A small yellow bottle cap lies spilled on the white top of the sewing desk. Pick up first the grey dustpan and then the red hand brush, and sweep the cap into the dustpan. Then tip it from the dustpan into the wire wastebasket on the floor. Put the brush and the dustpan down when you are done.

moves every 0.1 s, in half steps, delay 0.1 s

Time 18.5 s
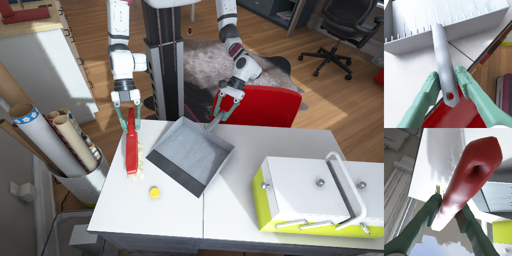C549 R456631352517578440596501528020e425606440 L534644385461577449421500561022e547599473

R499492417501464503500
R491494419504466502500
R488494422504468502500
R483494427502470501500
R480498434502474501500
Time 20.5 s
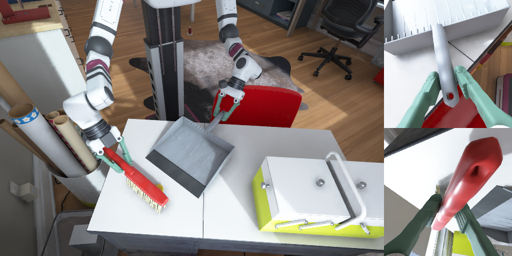C549 R457641330542584467561501579020e426589410 L534644385461577449421500561022e547599473

R561498574499494497500
R562494576
R560492577
R550496566
R536500548
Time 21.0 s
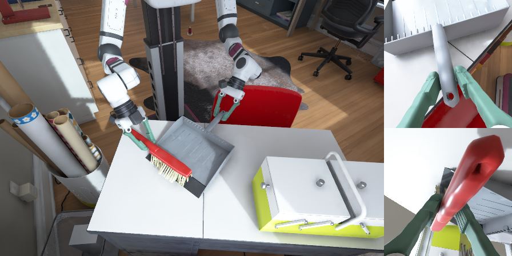C549 R472639350543584467560501580020e429601426 L534644386461577449421500561022e547599473

R517494520
R501488498
R487476482
R474464467
R464460452
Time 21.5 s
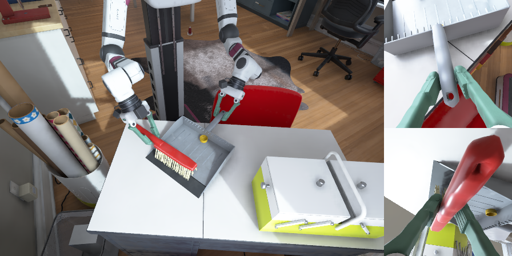C549 R472635348543584468559500581020e427599423 L535644385461577449421500561022e547599473

R458462445
R473474464
R490490488498502499500
hold
hold
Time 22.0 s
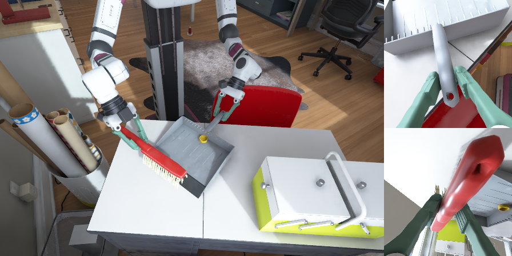C549 R466630341543584468560500580020e422593417 L534644385461577449421500561022e547599473

hold
hold
R499496506498504499500 L499498502500500500534
R500494513498510499500
R499492524497520496500
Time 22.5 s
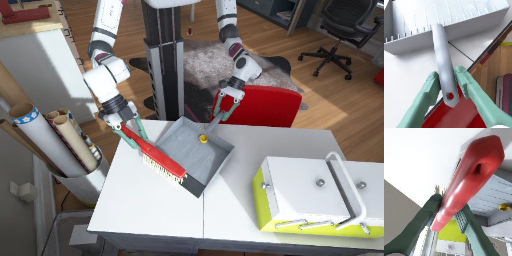C549 R466629342542584466563501578020e422595418 L534644385461577449421500561022e547599473

R494492533496528496500
R488494546496536496500
R482496554496542496500
R476500557496546496500 L502500501
R470502559496548496500 L502498501
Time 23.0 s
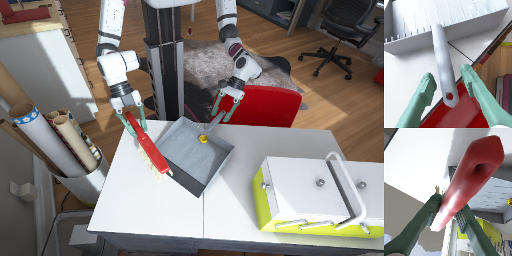C549 R461628355528581449587501549020e423604436 L534644385461577449421500562049e547599473

R465506561497548496500 L502492501
R462510562501548498500 L499482502
R468518560503548499500 L495470509498498504500
R475528554506546501500 L492458516498498508500
R487536547508538502500 L484452532495498513500
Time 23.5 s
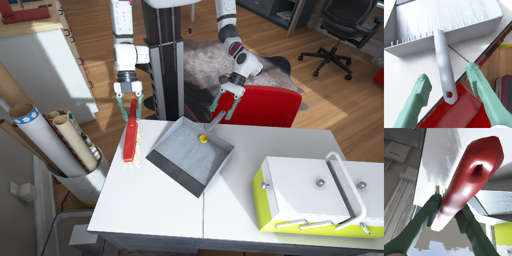C549 R452632371503581442600499504020e435610457 L533637387459575448421499561056e547600475

R499540538506528501500 L475452550493498519500
R504536522504516500500 L462456570492498525500
R505530512502506501500 L455460585492498529500
R502518505500502500500 L453470593495498531500
R500510504 L457480599498496530500
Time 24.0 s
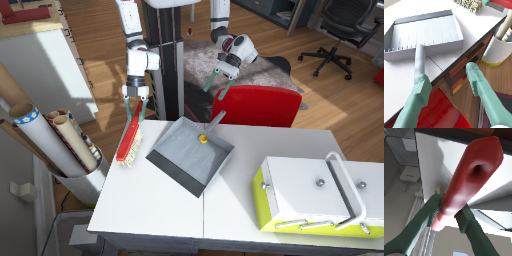C549 R453641376494584446599499489020e443611463 L524626407445560442421484559056e537609494

L462492602503494529500
R500500500 L466504604508494529500
L471522602511492528500
R500498500499500502500 L478538596515490528500
L491554585519488525500
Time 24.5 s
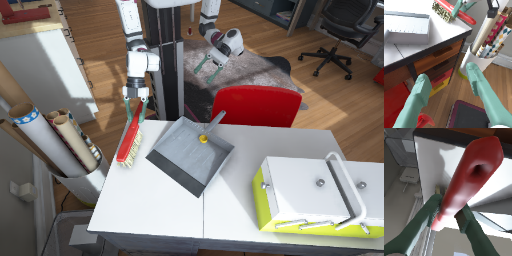C549 R453642377494584446599500489020e443611463 L516629435436549441423459549056e524609520

L509570572521486520500
L531582554523482512500
L548590538523480507500
L559592525523478503500
L566588516521478499500
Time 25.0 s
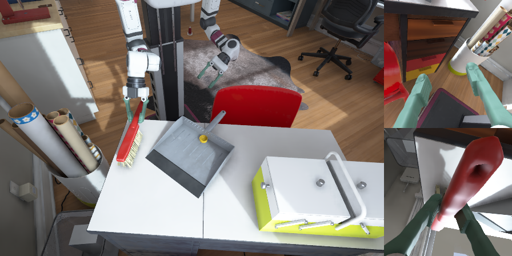C549 R453642377494584446599500489020e443611463 L525652449440555441422442525056e530608532

L565578508517478497500
L557564507515480496500
L543546504513486497500
L526528502508490497500
L513514502
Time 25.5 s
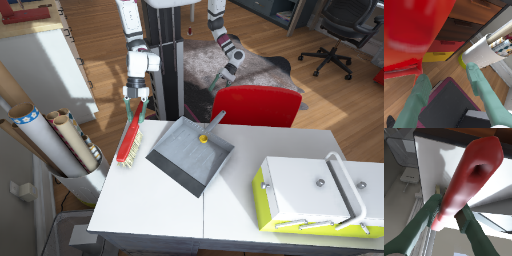C549 R453642377494584446599500489020e443611463 L539667450450562440420441506056e538608530

hold
hold
hold
R500500500500500500521
hold
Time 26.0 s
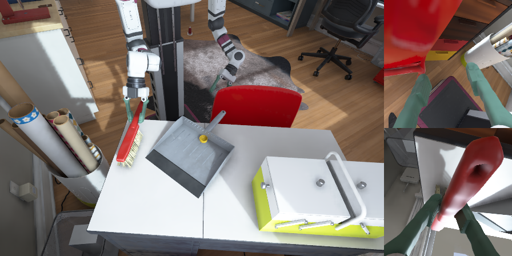C549 R453642376494584446599500489020e443611463 L539668451451563440419441505056e538608530

hold
hold
hold
hold
hold
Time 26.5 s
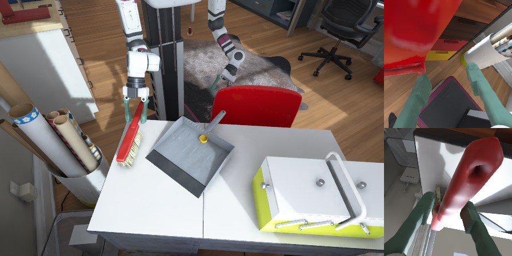C549 R453642376494584446599500489042e443611463 L539668451451563440419442505056e538608530

hold
R500494500500500500514
R500484500
R505472498499496502500
R512460495502490505500
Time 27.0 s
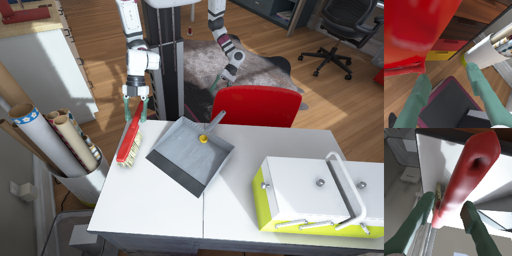C549 R453639376494584446600500490047e443611463 L539668451451563440419442505056e538608530

R522458491504478509500
R537464485506464514500
R552476481509450518500
R567492482511440519500
R575502484512434520500
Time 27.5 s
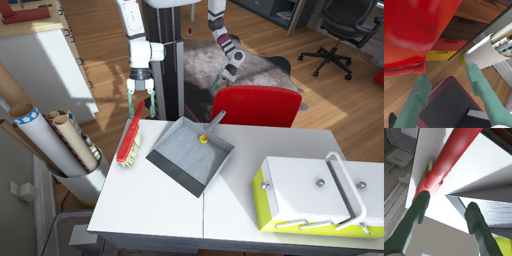C549 R465631372503587451595514529056e450610452 L539668450451563440419442505056e538608530

R580510489514430521500
R581512491512430520500
R581512491513428518500
R578510492512428517500
R575508493512428517500
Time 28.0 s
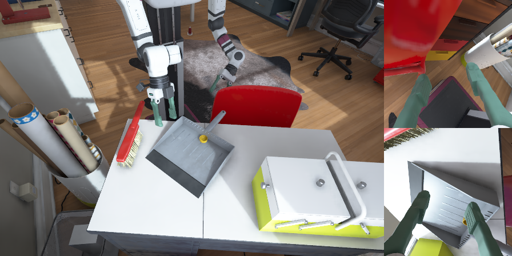C549 R488634369513594469550521584056e462605439 L539668451451563440419442505056e538608530

R576506496512426515500
R575506498511426514500
R572504500509426513500
R570502504510426512500
R569500506511426510500
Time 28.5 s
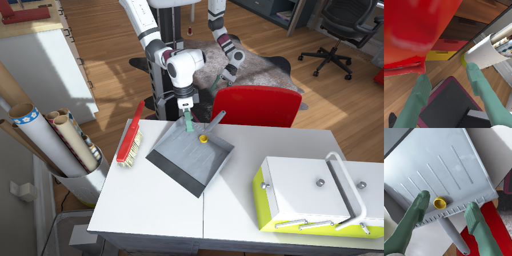C549 R508636369514599490479512597056e474596427 L539668451451563440419442505056e538608530

R565500508511426510500
R557498511510430507500
R546498512509438505500
R534498513507452504500
R521500511504468502500
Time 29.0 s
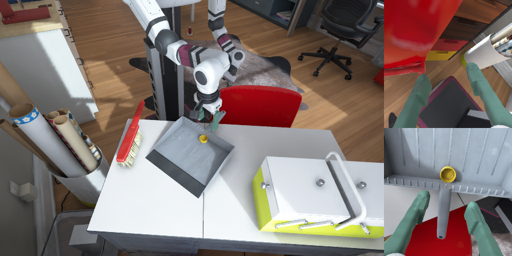C549 R523636372507599507426500567056e485582418 L539668450451563440419442505056e538608530

R510500507502484501500
R503500504501494498500
hold
hold
hold
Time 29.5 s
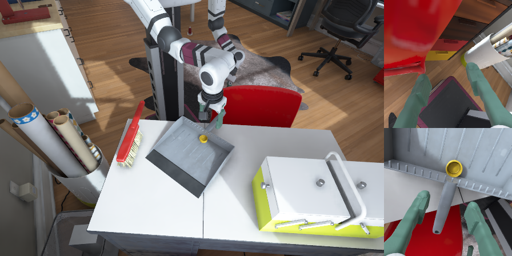C549 R524636372507599508421500561056e486581418 L539668450451563440419442505056e538608530

R500506500
R500512500500500500486
R500522500
R501532498
R501536498
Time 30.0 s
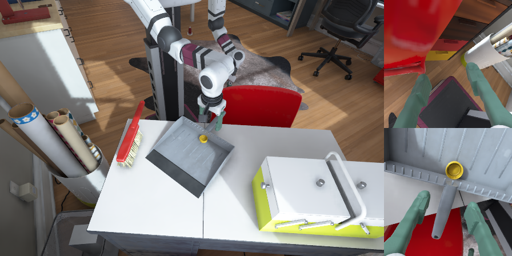C549 R524640372507599509421500561053e486581418 L539668451451563440419442505056e538608530

R500532500
R500524500
R500516500499502502460
R498508499499502502460
R500502500498500499462
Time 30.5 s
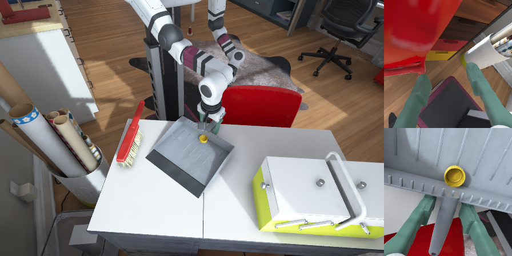C549 R524647372506599509421499562030e487579417 L539668451451563440419442505056e538608530

hold
hold
hold
hold
hold
